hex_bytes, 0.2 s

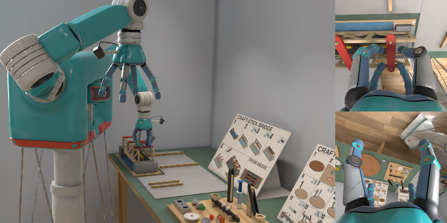R -94 153 1067, 0 100 0, 13 0 99, 126, tips 0 -73 123, 72 0 123, 0 72 123, -72 0 123. L -101 508 1901, 0 100 0, 90 0 -44, 42, tips 0 28 123, 28 0 123, 0 -28 123, -28 0 123. Base. Camera 633, 0 18 98, 100 -2 0

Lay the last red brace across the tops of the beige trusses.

8008008008008008000008008008008008008008008008008008008007F87FC7888008008008EC80086C7FD8758007FF8007937FD78B8007FF800800800
